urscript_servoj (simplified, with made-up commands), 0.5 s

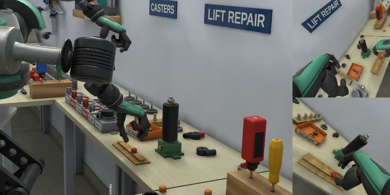R joints 96 10 -111 107 35 -66 92, 433 127 68, 9 3 -100, 90 42 10, 32, tips 15 24 124, 24 70 125, 7 71 126, -10 40 66, -22 39 60. L joints 67 127 -50 136 112 -46 10, 361 366 293, 4 -10 -99, -99 11 -5, 22, tips 17 -21 107, 17 -72 107, 6 -43 74, -10 -40 66, -21 -39 59. Torso joints 223. Camera 444 -1297 535, 2 97 -23, 100 -1 2
right: servoj([1.6716, 0.1757, -1.9322, 1.8631, 0.6113, -1.1470, 1.6024])
right: rq_move(171)
right: set_thumb([0.015, 0.024, 0.124])
right: set_index([0.024, 0.070, 0.125])
right: set_middle([0.007, 0.071, 0.126])
right: set_ring([-0.010, 0.040, 0.066])
right: set_little([-0.022, 0.039, 0.060])
left: servoj([1.1702, 2.2242, -0.8646, 2.3702, 1.9542, -0.8072, 0.1800])
left: rq_move(198)
left: set_thumb([0.017, -0.021, 0.107])
left: set_index([0.017, -0.072, 0.107])
left: set_middle([0.006, -0.043, 0.074])
left: set_ring([-0.010, -0.040, 0.066])
left: set_little([-0.021, -0.039, 0.059])
set_torso([0.223])

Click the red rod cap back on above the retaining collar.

right: servoj([1.6422, 0.1634, -1.9570, 1.8356, 0.5731, -1.1310, 1.6199])
right: set_thumb([0.015, 0.023, 0.124])
right: set_ring([-0.010, 0.040, 0.065])
right: set_little([-0.021, 0.039, 0.060])
left: servoj([1.1707, 2.2241, -0.8647, 2.3697, 1.9554, -0.8079, 0.1793])
left: rq_move(197)
left: set_thumb([0.017, -0.020, 0.107])
left: set_index([0.016, -0.073, 0.107])
left: set_middle([0.007, -0.043, 0.074])
left: set_little([-0.021, -0.039, 0.058])
